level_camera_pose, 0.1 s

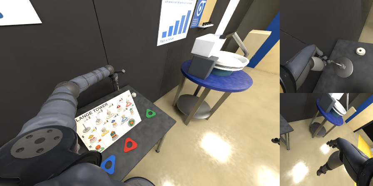R 462 349 81, 0 100 0, 50 0 87, 96, tips 15 -12 123, 21 106 124, 4 106 125, -13 107 122, -28 104 102. L -221 523 724, 0 100 1, 9 1 -100, 0, tips 12 -49 121, 21 -47 124, 3 -51 125, -12 -49 122, -28 -50 109. Base. Head 30 42. Camera 736, 0 67 74, 100 0 0
R616587270500600500550500587096t500500500i500500500m500500500r500500500l500500500 L445631431500600501509501400000t500500500i500500500m500500500r500500500l500500500 B500500500 E500500

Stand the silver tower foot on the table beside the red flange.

R615587271500600500550500587096 L444632431500600500509500400000t507472483i498517491m502510495r500498500l500497500
